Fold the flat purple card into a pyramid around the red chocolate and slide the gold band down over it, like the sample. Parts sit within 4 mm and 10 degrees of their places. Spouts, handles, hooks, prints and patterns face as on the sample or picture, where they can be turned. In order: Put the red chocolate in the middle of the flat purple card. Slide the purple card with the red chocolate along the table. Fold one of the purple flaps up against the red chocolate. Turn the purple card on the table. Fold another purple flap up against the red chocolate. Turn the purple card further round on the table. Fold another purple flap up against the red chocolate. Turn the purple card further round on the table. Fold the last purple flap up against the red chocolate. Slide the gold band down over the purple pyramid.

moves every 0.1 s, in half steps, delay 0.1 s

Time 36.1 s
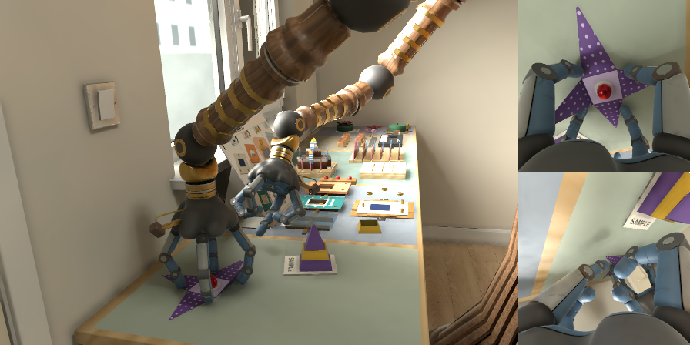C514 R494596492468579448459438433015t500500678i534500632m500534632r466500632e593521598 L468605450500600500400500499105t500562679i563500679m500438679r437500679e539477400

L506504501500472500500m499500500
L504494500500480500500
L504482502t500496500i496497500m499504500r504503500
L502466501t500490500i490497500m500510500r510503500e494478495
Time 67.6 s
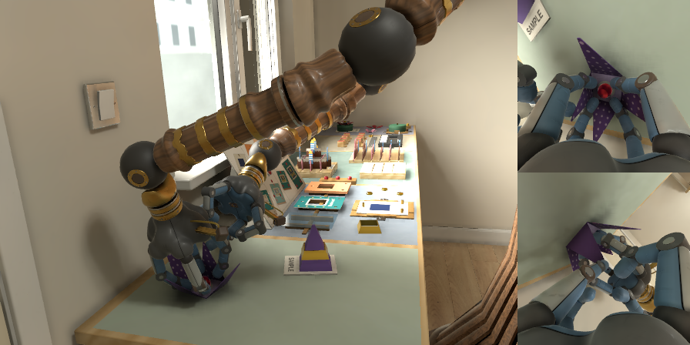C514 R469588457456547424476412459014t500501679i534500632m500534632r465500632e580514566 L464603448521592533525527407040t500530678i531500679m499471678r469499679e544496411

R521490535510500494500t500499500e483482558 Lr499501501
R526496543512500493500e483480563 Lm500499500r499501501
R530498548515500492500e488480558 Lm498502499
R533502547516498490500e491482551 Lr499501501
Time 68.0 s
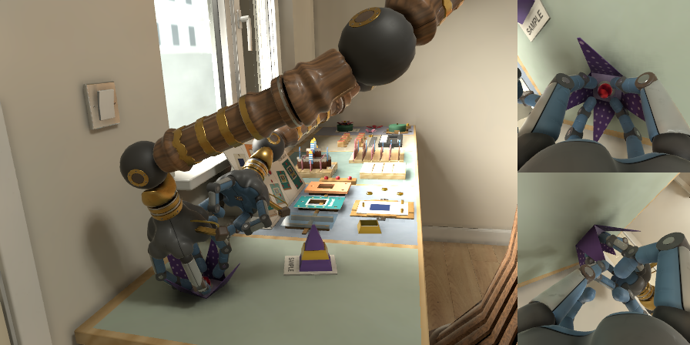C514 R473588464457553427473415454014t500501678i534500632m500534632r465500632e577511578 L464603448521592532525527407044t500530678i531500679m502467680r468500679e544496411

R530504548516498490500 Lm498502499
R531508546517500488500
R528508544517500488500
R524506538515498492500 Lt500510504r499501501
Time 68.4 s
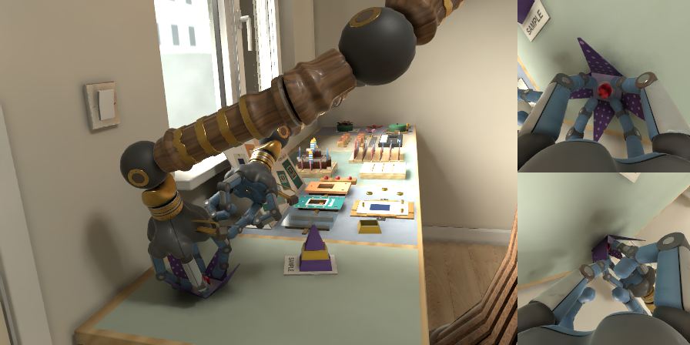C514 R479589475461565434467424444014t500500678i534500632m500534632r466500632e577509590 L464603448521592532525527407042t500530678i531500679m500469679r469500679e545496411

R520506532512498494500
R515504520506500496500 Lr500501500
hold
hold
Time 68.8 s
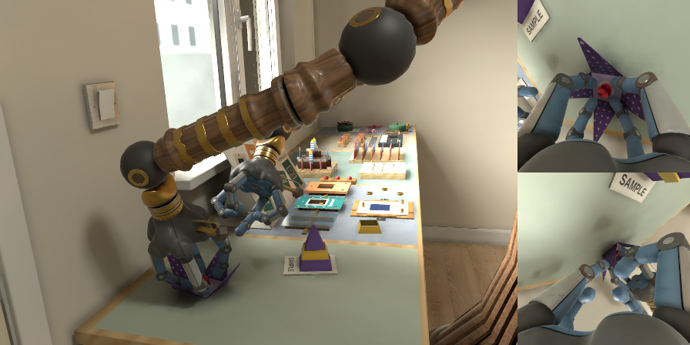C514 R483591482464571440464430438014t500500678i534500632m500534632r465500632e578509595 L464603448521592532525527407042t500530678i531500679m500469679r469500679e545496411

R502498501
Lt500510504
R503494504 L504504502
R505490504498500499500 L498496499500498500500
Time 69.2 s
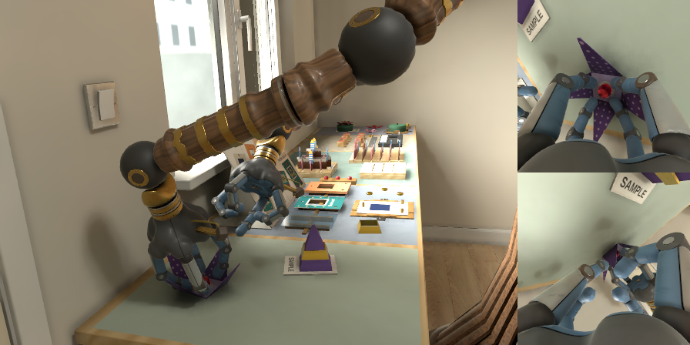C514 R483591482465572440464430438014t500500678i534500632m500534632r465500632e578509595 L464603448521592532525527407041t500530678i531500679m500469679r469500679e544496411

R510476511495504496500e500494518 L497486501494498504500t500509504
R516456521492508494500 L503478504486498511500r500499500e510490465
R522434533488510492500 L507466508479500516500t500502501e516486452
R528422540485512490500 L510454507474500517500t500495498i501500500m500499500r499499500
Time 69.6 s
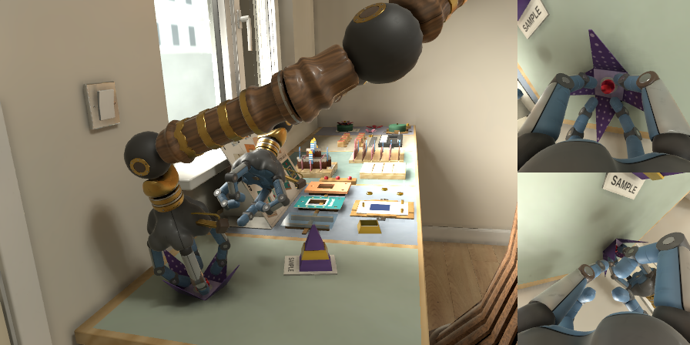C514 R485585485465570438459429443014t500500678i534500632m500534632r465500632e580508600 L463600448516595526525521406050t500539682i531500679m500469679r469500679e546495407

R528414544481514489500 L509458509481500513500t500499497i507500500m500494500r494500500
R528412544480516486500 L507472508489500508500t500504497i511500500m500489500r489500500
R526412543478516485500e536504550 L510466507489500508500
R524414543478516485500e537504549 L515448510483502512500
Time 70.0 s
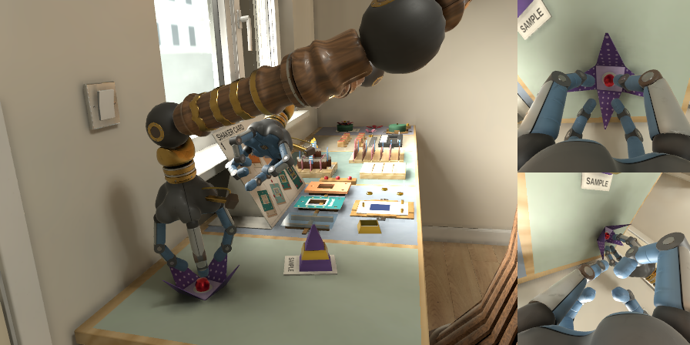C514 R491566494463565433447426458014t500500678i534500632m500534632r466500632e589511613 L464592450507599513524511403058t500539679i538500679m500462679r462500679e549492398

R526412543478516485500e540508541 L527438517482502518500
R528410542478516485500e543510536 L543444527486504524500
R528408542476518484500e542510533 L559458535492506530500
R528410544476518484500e540510528 L570472540498506532500
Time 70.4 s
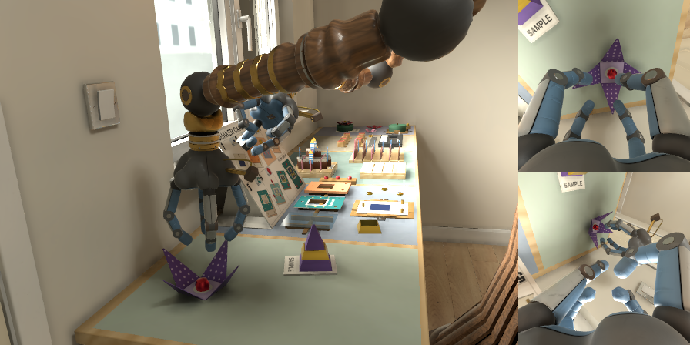C514 R496546503460558429434428478014t500500678i534500632m500534632r465500632e599513623 L470581454491600501520503402063t500541679i542500679m500458679r458500679e554488389

R526412543478516485500e539510525 L575482543500506533500
R525412541477516487500e537508520 L577484543502508532500
R522420537479516488500e532508516 L580486547504508529500
R519434534484514488500e525506512 L581486548503510526500
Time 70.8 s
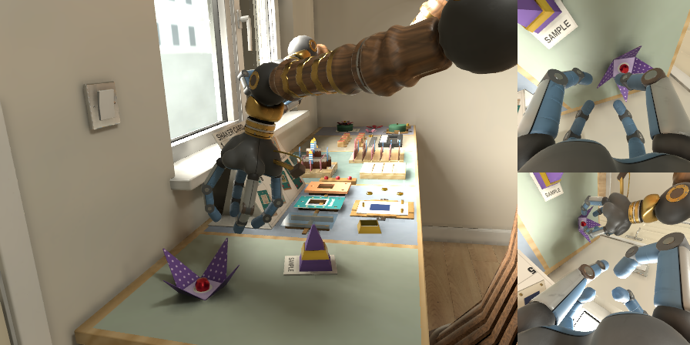C514 R501527512456550426425433499014t500500678i534500632m500534632r466500632e609516629 L485576463466594503514508401063t500541679i542500679m500458679r458500679e569493379

R514454522488508492500e514502507 L586492552503510521500
R507476512493504497500e505500504 L588494553504510515500
R505492504e499500502 L590498554506510512500
R504496502e498500499 L590498554505510509500
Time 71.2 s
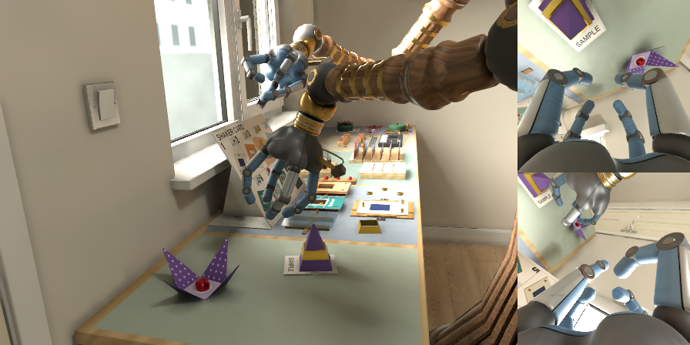C514 R503519516454547425422438509014t500500678i534500632m500534632r465500632e613517631 L504574474453588509505512401063t500541679i542500679m500458679r458500679e581499376

L590498554503510504500
L590500554503512495500
L588502553501512489500
L587502555501512485500
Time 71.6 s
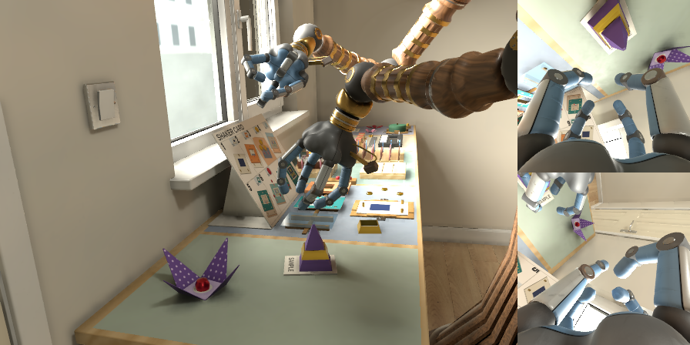C514 R503518516454547425422437509014t500500678i534500632m500534632r465500632e614517631 L523574486453587515497515401063t500541679i542500679m500458679r458500679e587504376

L583504553500510482500
L581504552496510480500
L575504547492510476500
L567506545487508472500e464534561
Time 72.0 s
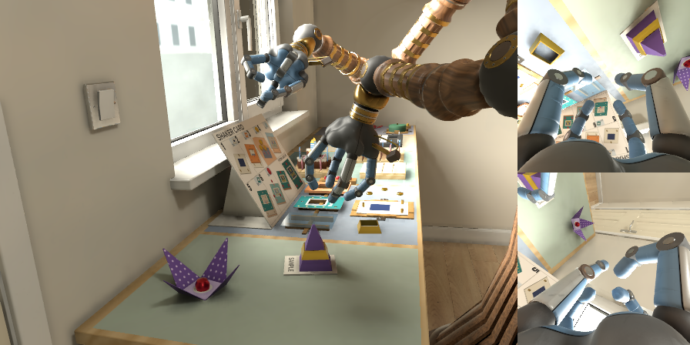C514 R503518516454547425422438509014t500500678i534500632m500534632r465500632e613517631 L541575497466593516491514401063t500541679i542500679m500458679r458500679e583508382

L562506543486508469500e466538570
L560508542484508468500e468538576
L557518538484506473500
L552530534486506478500
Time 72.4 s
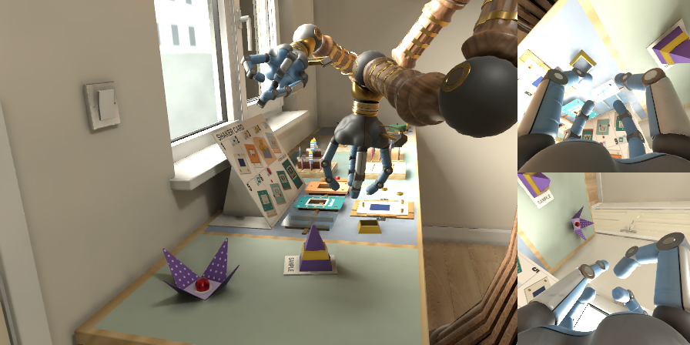C514 R503518517454547425422438509014t500500678i534500632m500534632r465500632e613517631 L555577506489599507487506401064t500541679i542500679m500458679r458500679e576515396

L546540529492506485500
L537548524494504490500
L526538515496502494500
L514522507
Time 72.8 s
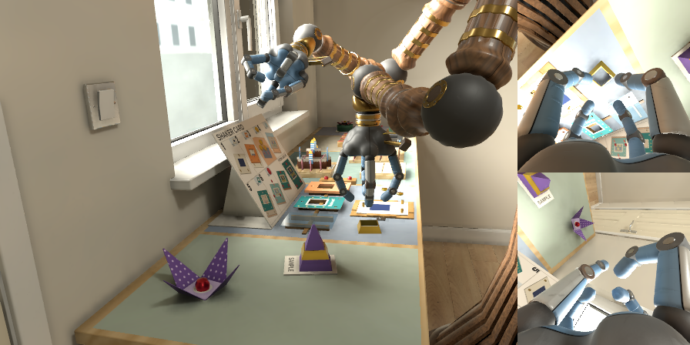C514 R503518517454547425422437509014t500500678i534500632m500534632r465500632e614517631 L564586512499600501484500401064t500541679i542500679m500458679r458500679e574521407

L505508503
L502502501500500500500
hold
hold
hold
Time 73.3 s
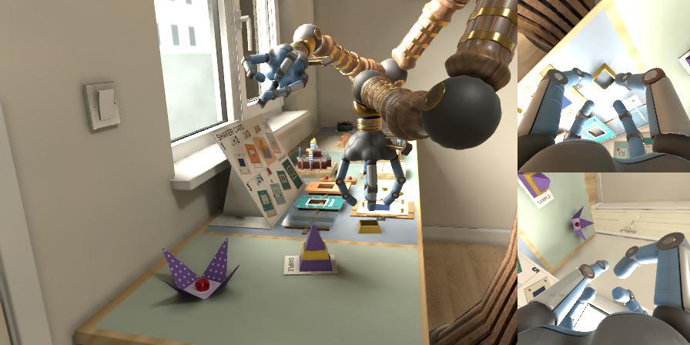C514 R503518517454547425422437509014t500500678i534500632m500534632r465500632e614517631 L565588513500600500484500401064t500541679i542500679m500458679r458500679e575522409

hold
Rt500498502i500500502m500500502r500500502
Rt500478509i507500518m500507518r494500518
Rt500440512i530500540m500530540r470500540
Rt500415504i560500543m500560543r440500543
Rt500420492i565500525m500565525r435500525
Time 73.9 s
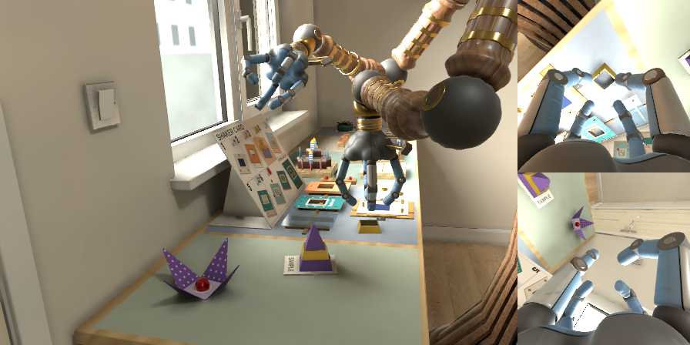C514 R503518517454547425422437509075t500458691i552500665m500552664r448500664e614517631 L565588513500600500484500401064t500541679i542500679m500458679r458500679e575522409

Rt500453489
Rt500477491i520500498m500520498r480500498
Rt500491496
Rt500494498
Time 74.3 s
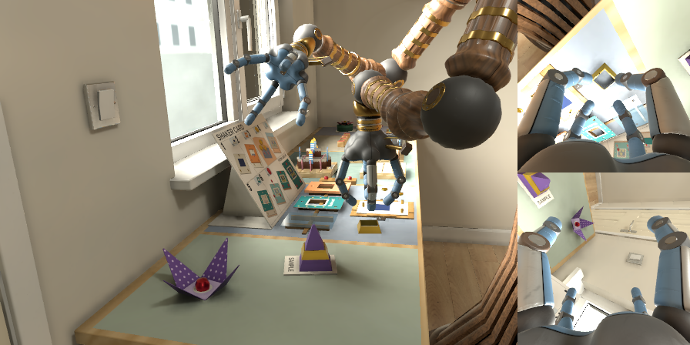C514 R503518517454547425422438509196t500393680i609500679m500609679r391500679e614517631 L565588513500600500484500401064t500541679i542500679m500458679r458500679e575522409

Rt500498500
Rt500515500i494500500m500494500r506500500 L502500501
Rt500514500i489500500m500488500r512500500 L502504501
Rt500510499i489500500m500488500r512500500 L502514501
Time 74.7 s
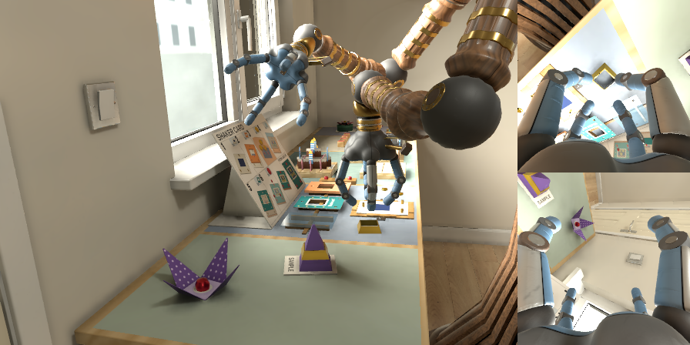C514 R503518517454547425422437509187t500399680i606500679m500606679r394500679e614517631 L565589513500600500484500401064t500541679i542500679m500458679r458500679e575522409

Rt500505500i489500500m500489500r511500500 L501528498
Rt500505500i489500500m500489500r511500500 L501536498
Rt500504500i489500500m500489500r512500500 L500538500e510508503
Rt500505500i489500500m500489500r511500500 L500532500500498500500
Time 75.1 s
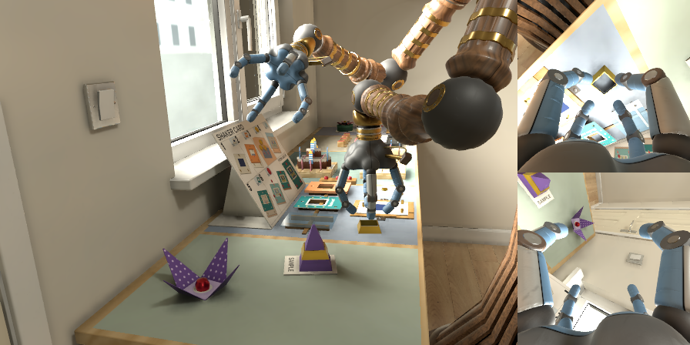C514 R503518517454547425422438509163t500408679i591500679m500590679r410500679e614517631 L565595513500600500484500401064t500541679i542500679m500458679r458500679e575522409

Rt500507500i489500500m500489500r512500500 L500518500
Rt500508500i489500500m500489500r512500500 L502508501
Rt500508500i489500500m500489500r512500500
Rt500508500i489500500m500488500r512500500 L503498499
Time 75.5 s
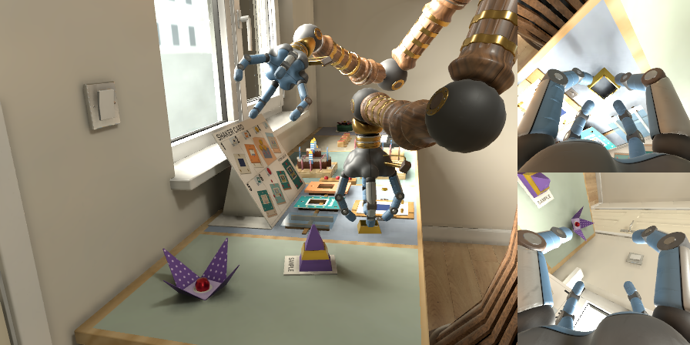C514 R503518517454547425422437509141t500416679i577500679m500577679r425500679e614517631 L565599513500600500485500401064t500541679i542500679m500458679r458500679e577524409

Rt500509500i489500500m500488500r512500500
Rt500509500i488500500m500488500r512500500
Rt500509500i489500500m500495500r505500500 L502500501
Rt500511500i495500500m500495500r505500500 L502504501
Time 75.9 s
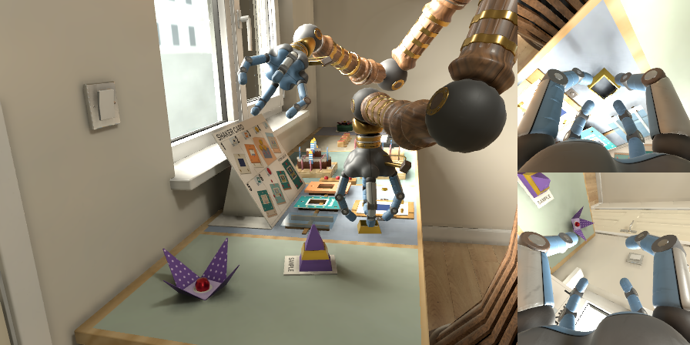C514 R503518517454547425422437509116t500427679i564500679m500562679r439500679e614517631 L565599513500600500485500401064t500541679i542500679m500458679r458500679e577523409

Rt500512500i496500500m500496500 L500510500500502500500
Rt500501499i497500499m500497499 L501520498
Rt500503499i491500498m500491498r508500498 L501526498
Rt500505500i499500500m500499500r501500500 L503522499
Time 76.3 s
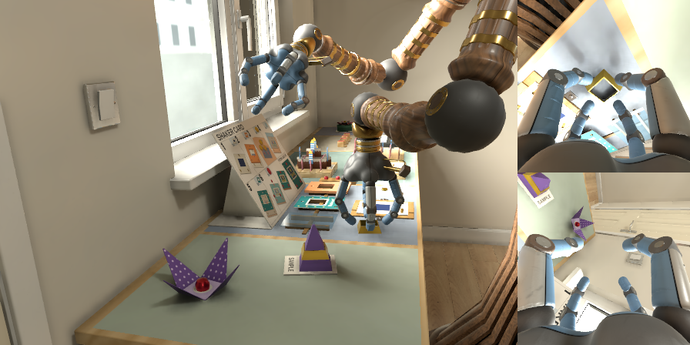C514 R503518517454547425422438509103t500436679i558500679m500558679r442500679e614517631 L565602513501600500484500401064t500541679i542500679m500458679r458500679e576524409

Rt500504500i498500500m500498500r503500500 L502512501
Rt500500501i503500501m500503501r497500501 L502506501
Rt500501500
Lt500498500i498500500m500502500r502500500
Lt500492500i492500500m500508500r508500500
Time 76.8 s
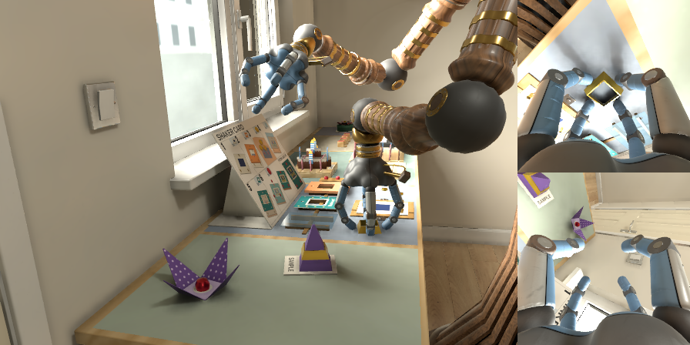C514 R503518517454547425422437509097t500440679i557500679m500557679r443500679e614517631 L565605513500600500484500401064t500541679i542500679m500458679r458500679e577524410

Lt500488500i488500500m500512500r512500500
Lt500489500i488500500m500512500r512500500
Lt500498499i497500499m500503499r503500499
Lt500498498i495500497m500505497r504500497
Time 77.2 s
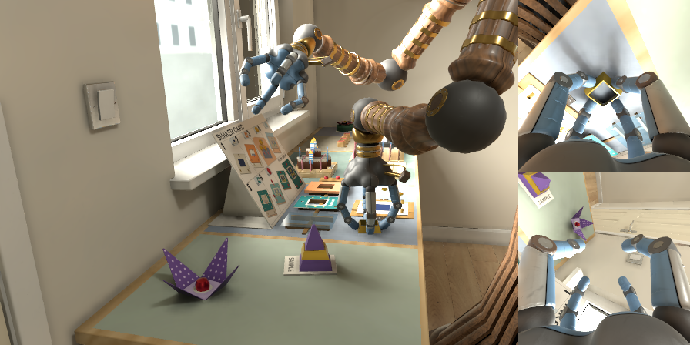C514 R503518517454547425422437509096t500442679i557500679m500558679r443500679e614517631 L565605513500600500484500401047t500533680i534500680m500466680r466500680e577524410

Lt500497497m500505496
Lt500497498i496500497
Li496500498
hold
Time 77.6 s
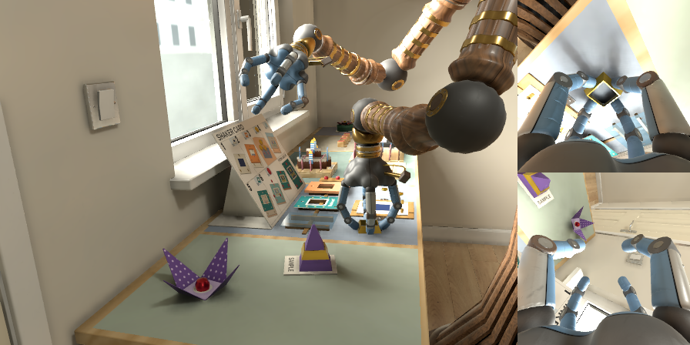C514 R503518517454547425422438509096t500442679i557500679m500558679r443500679e614517631 L565605513500600500484500401047t500533678i533500678m500466678r466500678e577524410

Lm500504499
hold
hold
L501496498
L501488498500502500500
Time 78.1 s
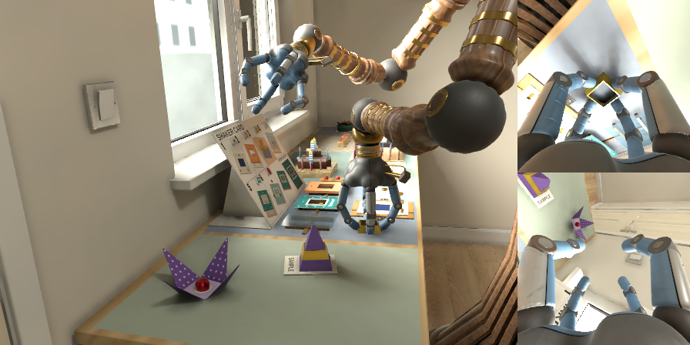C514 R503518517454547425422437509096t500442679i557500679m500558679r443500679e614517631 L565605513500600500484500401047t500533678i534500678m500466678r466500678e577524410

L499468497
L497448496501500503500
L495430497e493492492
L492422494501502503500e493490492
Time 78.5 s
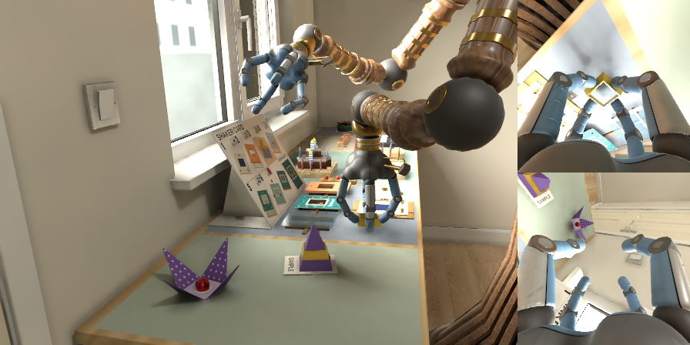C514 R503518517454547425422437509096t500442679i557500679m500558679r443500679e614517631 L564599512500600501484501401047t500533678i534500678m500466678r466500678e575522408

L485426489502502505500
L476436482504504511500
L460452472508506520500
L447466463512506526500
